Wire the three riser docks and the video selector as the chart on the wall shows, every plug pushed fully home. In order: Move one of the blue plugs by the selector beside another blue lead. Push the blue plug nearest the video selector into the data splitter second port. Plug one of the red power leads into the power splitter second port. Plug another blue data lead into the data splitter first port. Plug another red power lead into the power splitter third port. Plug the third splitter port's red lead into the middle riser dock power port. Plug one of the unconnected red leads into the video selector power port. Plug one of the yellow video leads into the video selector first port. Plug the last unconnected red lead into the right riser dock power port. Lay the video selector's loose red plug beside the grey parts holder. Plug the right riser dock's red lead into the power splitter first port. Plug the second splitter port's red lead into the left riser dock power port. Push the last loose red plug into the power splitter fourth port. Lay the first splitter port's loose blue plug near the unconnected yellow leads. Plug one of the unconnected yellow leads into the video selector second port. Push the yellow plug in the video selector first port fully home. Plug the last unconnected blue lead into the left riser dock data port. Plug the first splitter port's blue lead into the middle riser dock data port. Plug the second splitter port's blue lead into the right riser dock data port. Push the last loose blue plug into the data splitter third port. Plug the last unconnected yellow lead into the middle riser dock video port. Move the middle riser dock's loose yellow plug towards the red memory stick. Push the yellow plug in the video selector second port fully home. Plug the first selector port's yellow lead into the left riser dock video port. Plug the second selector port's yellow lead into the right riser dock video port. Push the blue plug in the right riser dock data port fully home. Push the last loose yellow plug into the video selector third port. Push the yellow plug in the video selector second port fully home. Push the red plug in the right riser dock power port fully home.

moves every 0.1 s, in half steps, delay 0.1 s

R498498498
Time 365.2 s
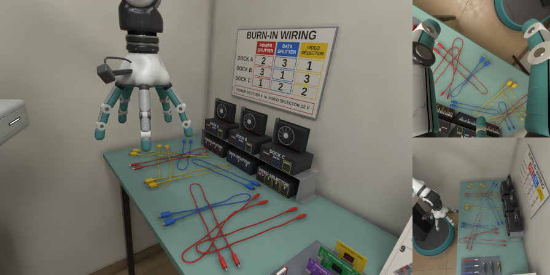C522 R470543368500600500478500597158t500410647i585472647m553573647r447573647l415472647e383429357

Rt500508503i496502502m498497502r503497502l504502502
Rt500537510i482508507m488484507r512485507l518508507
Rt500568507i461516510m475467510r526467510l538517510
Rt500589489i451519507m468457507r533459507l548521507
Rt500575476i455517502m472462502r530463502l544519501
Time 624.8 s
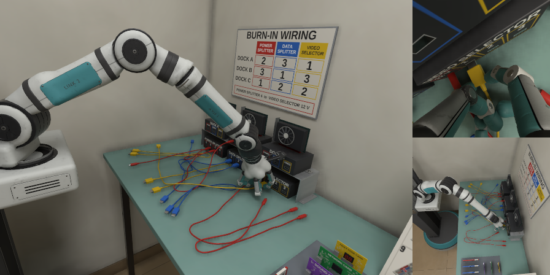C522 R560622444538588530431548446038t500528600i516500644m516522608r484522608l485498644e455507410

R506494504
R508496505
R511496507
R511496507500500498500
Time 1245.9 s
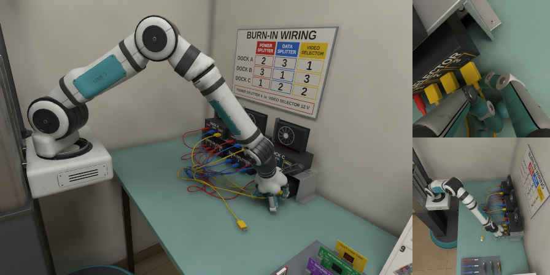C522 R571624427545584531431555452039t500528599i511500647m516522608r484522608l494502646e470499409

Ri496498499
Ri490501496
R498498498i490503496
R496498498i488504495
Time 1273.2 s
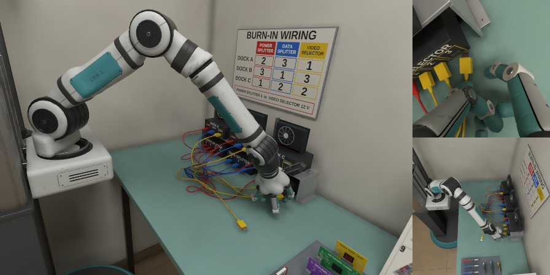C522 R568620420542585533435553446039t500528600i521493647m516522608r484522608l479493647e468497406

hold
hold
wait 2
R491504511
R486510521
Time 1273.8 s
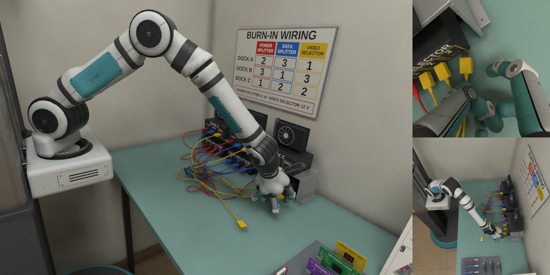C522 R568620420542585533435553446039t500528599i523492646m516522608r484522608l477492647e468497406

R488512521
R491512513
R493514507
R496512502
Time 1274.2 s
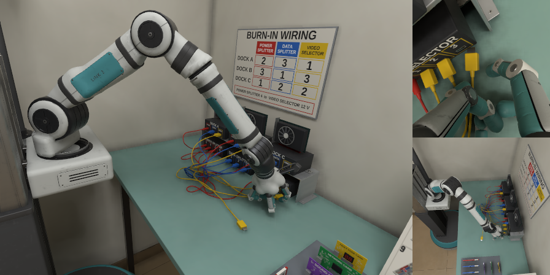C522 R566623424542585533435553446039t500528600i523492646m516522608r484522608l477492647e469498408

R502508496
R507502487
R509500481
R510500479l502502499
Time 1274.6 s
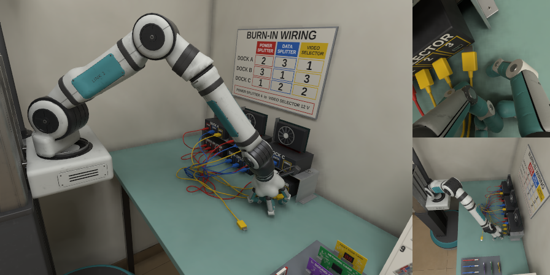C522 R567625423541585533435553446039t500528599i523492646m516522608r484522608l476491647e470499407

R511500481l503504499
R509500483l505505498
R505500490l506507497
R502500496l507507497
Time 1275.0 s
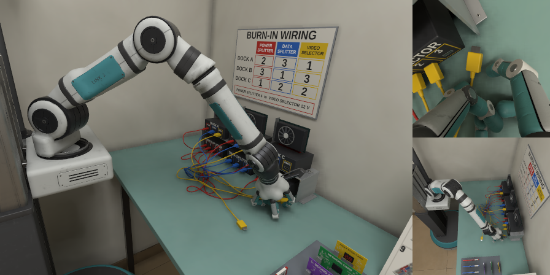C522 R569625419541585533435553446039t500528600i523492646m516522608r484522608l476492647e471500405

hold
Rl504504498
Rl501502500
Rl498500501
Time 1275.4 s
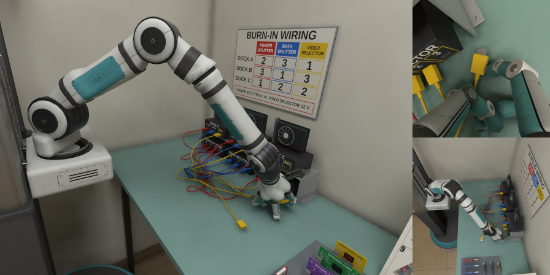C522 R570625419542585533435553446039t500528599i523492646m516522608r484522608l480495645e471501405

R496492500l495498502
R496484502500502500500l493496502
R498484504502514500500l496497501
R500490504502526502500l500499500
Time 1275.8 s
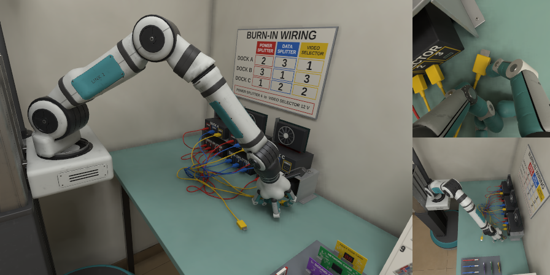C522 R569623419543585532432553449039t500528600i523492646m516522608r484522608l474492647e469499406

R500492504502530504500l502501499
R498494504502530504500
R500494504502532502500l502501500
R500494506504532502500l501500500
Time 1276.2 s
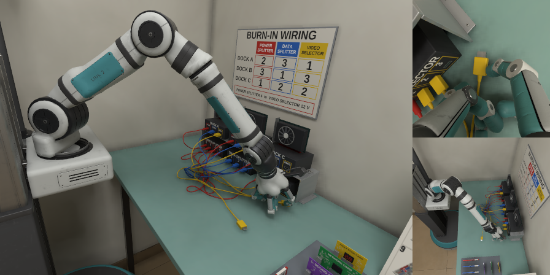C522 R570622420547585523421552468039t500528599i523492646m516522608r484522608l476492647e468497409

R500494506504532502500
R500496504502532504500
R500496504502530504500
R500494504502528504500
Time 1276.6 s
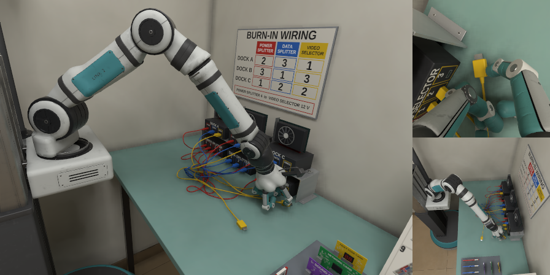C522 R571621421549586513415551489039t500528600i523492646m516522608r484522608l477492647e467496412

R500494502502518502500
hold
R498498498500502500500
hold
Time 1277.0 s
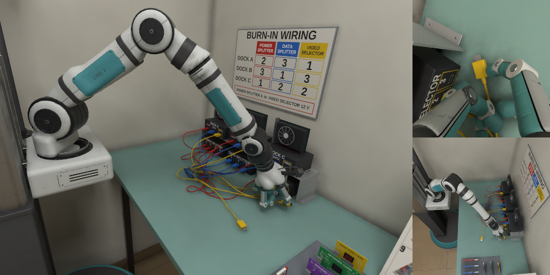C522 R571621421550586510414550496039t500528600i523492646m516522608r484522608l477492647e467495413

hold
R502504498500502498500
R504508498502506498500
R506510500502508500500
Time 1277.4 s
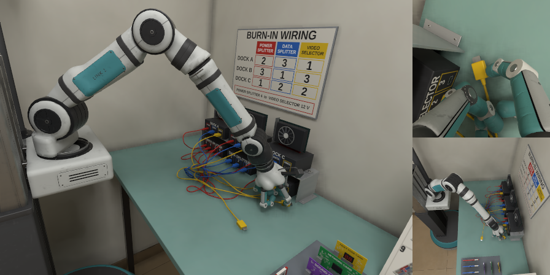C522 R572622421550586509414551499039t500528599i523492646m516522608r484522608l477492647e468496413

R506510500500506500500
R502510500
R498506500
R498502500
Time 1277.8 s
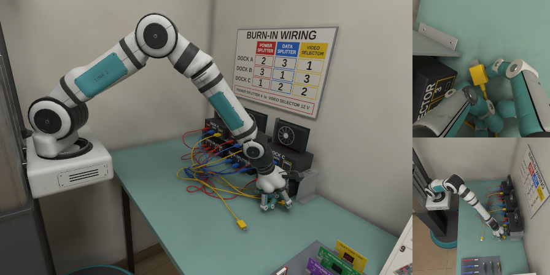C522 R573624421551586508414551501039t500528600i523492646m516522608r484522608l477492647e469498414

hold
hold
R500498498
hold
R500498498
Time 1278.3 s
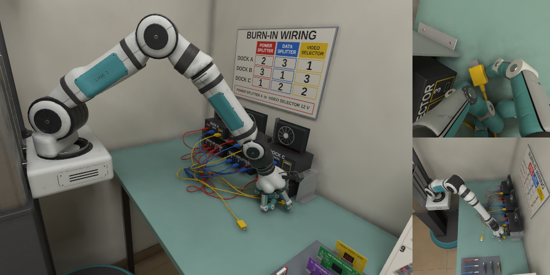C522 R573624421551586508414551501039t500528599i523492646m516522608r484522608l477492647e469498414

hold
hold
hold
Ri491503500l509503500
Ri485505495l516505494
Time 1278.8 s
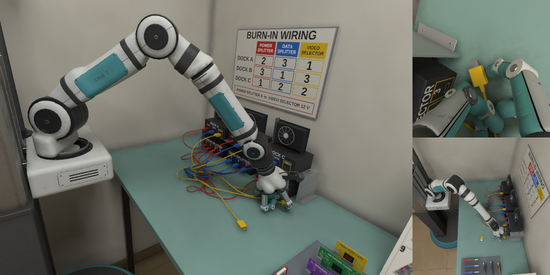C522 R573624421551586508414551501039t500528600i522493647m516522608r484522608l478493647e469498414

Ri484506492l517505492
Ri486505491l518506489
Rl519504488
Rl519502488
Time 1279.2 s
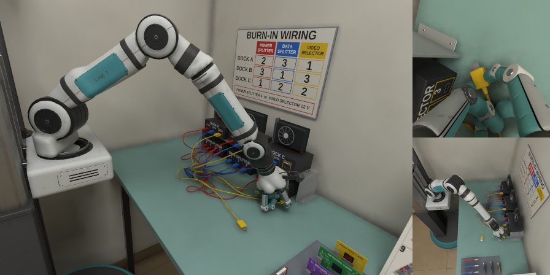C522 R573624421551586508414551501039t500528599i517497645m516522608r484522608l485498645e469498414

Rl518501489
R498500498i486502492l517500490
Ri485503492l516500491
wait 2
R500490494500494500500
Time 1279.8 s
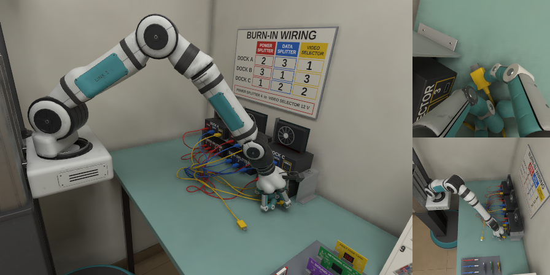C522 R573624421551586508414551501039t500528599i517496645m516522608r484522608l485498644e469498414

R501482490500486498500
R503482488500482500500
R503488488498480502500
R503492488498480502500
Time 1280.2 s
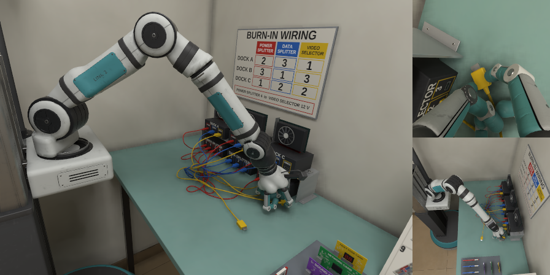C522 R574622419549586513414550492039t500528599i518497645m516522608r484522608l486498644e469498411

R501492488498480500500
R503492488500480500500
R505494486500480500500
R505496484500480500500
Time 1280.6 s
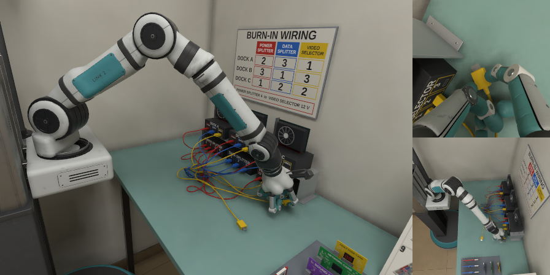C522 R574621416546587519416550478039t500528600i518498645m516522608r484522608l486498644e470499408

R505494484502480498500
R507494481502480496500
R510496479502480494500
R510498479502480494500
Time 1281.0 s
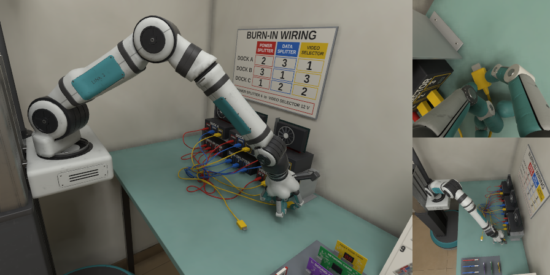C522 R576620413544586527421551466039t500528599i518498645m516522608r484522608l486498644e471501403

R510496479502480496500
R507496485502480498500
R503498488502480498500
R503498492502480498500
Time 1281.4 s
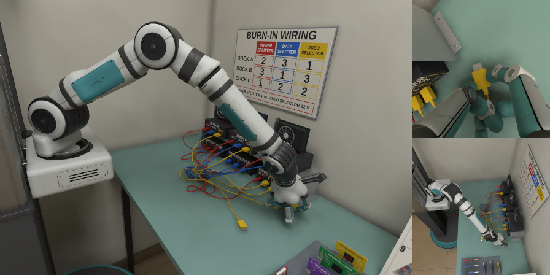C522 R578620409542584534429554455039t500528600i518499645m516522608r484522608l486497644e473505400

R503496492500480498500
R498498498500480500500
R491498507500478500500
R487498511500478500500
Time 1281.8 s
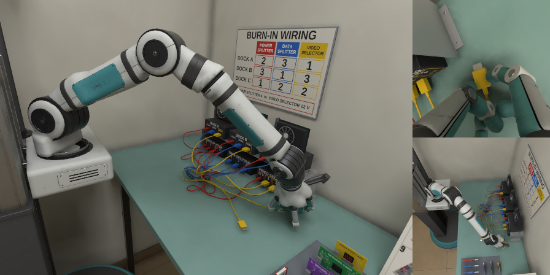C522 R578620408536584541437554444039t500528599i518499645m516522608r484522608l486497644e474508398

R485498515500482500500
R470502530498488502500
R455504546496496504500
R457506544496512504500
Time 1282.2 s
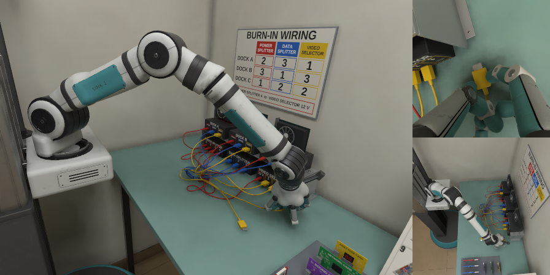C522 R574621414531585544443553437039t500528600i518499645m516522608r484522608l486497644e473505400

R466510531498524504500
R479512518498522504500
R489512507498514504500
R494506502500508502500
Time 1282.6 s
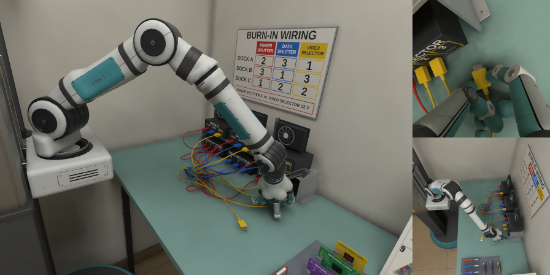C522 R568623419534586538433550445039t500528599i518499645m516522608r484522608l486497644e471501404

hold
hold
hold
hold
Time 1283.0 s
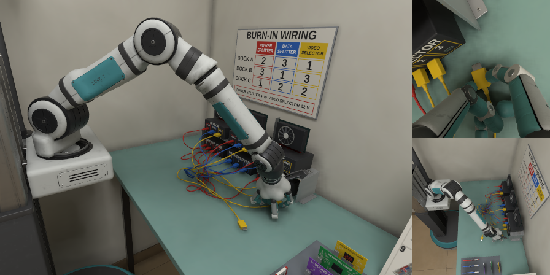C522 R567624420534586537432550446039t500528600i518499645m516522608r484522608l486497644e471501404

Ri509497500l491497500
Ri509497499
Ri509497499l491497499
Ri505497501l490497500
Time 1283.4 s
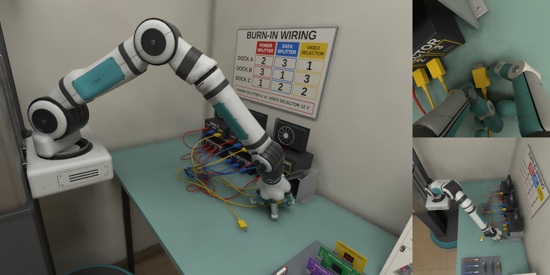C522 R567624420534586537432550446039t500528599i525496644m516522608r484522608l479494643e471501404

Ri500498502l496498502
Ri497498502l499499503
Rl502500503
hold
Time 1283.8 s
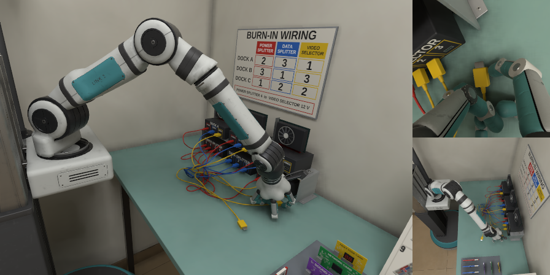C522 R567624420534586537432550446039t500528600i525493646m516522608r484522608l475492646e471501404

Ri498499500
Rl501500500
Rl501500500
hold
R498496500500502500500
R496496500500514502500
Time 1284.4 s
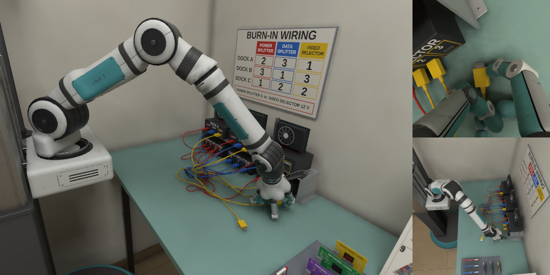C522 R567624420534586537431550447039t500528599i523492646m516522608r484522608l477493647e471501404

R494496498502528504500
R492496499502534504500
R492496501502534504500
R492500501502534506500
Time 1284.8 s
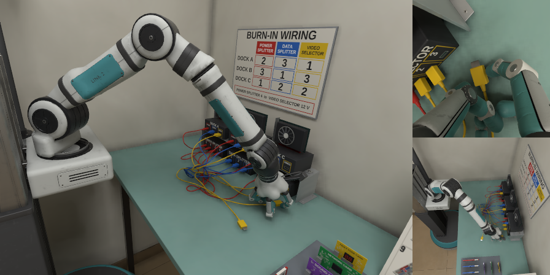C522 R567624419539587530420548465039t500528600i523492646m516522608r484522608l477493647e469498406

R492502501502532506500
R494500500500518502500
R496498500500506500500i501501501
hold
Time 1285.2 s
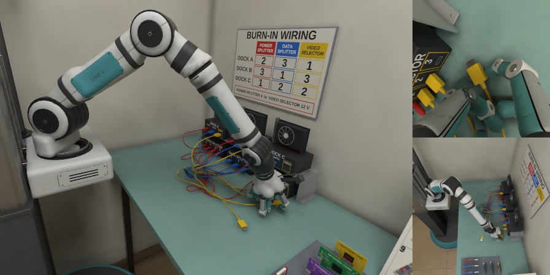C522 R566624419541588525414547479039t500528599i523492646m516522608r484522608l477493647e468497408

hold
Ri502501501
Ri502502501
R498500500i503502500
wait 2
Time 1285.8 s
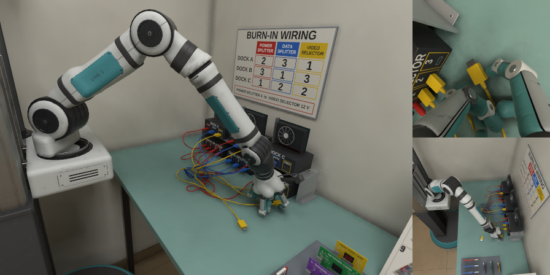C522 R566624419541588525414547478039t500528600i523492646m516522608r484522608l477493647e468497408

Ri503502501
Ri503503501
hold
R496500498i503503502
hold
R496500498500500502500i503504502
hold
